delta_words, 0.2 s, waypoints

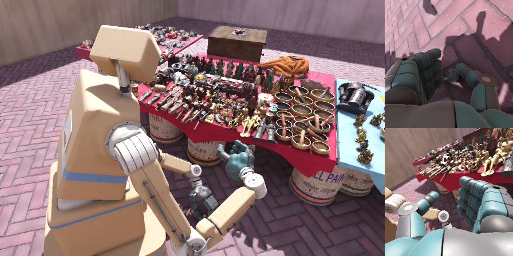R 201 721 855, -26 14 96, 92 35 20, 49, tips 0 -39 180, 43 36 183, 14 36 183, -14 36 183, -43 36 183. L 120 1164 786, 29 69 -66, -87 48 12, 35, tips 0 32 180, 43 -29 184, 14 -29 184, -14 -29 184, -43 -29 184. Camera 1207, 2 57 82, 100 -4 0

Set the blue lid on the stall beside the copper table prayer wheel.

R right 0 tipaway 0t500500500i500500500m500500500r500500500l500500500 L down 1 near 1 tipnear 1 close 11t500495500i500506500m500506500r500506500l500506500
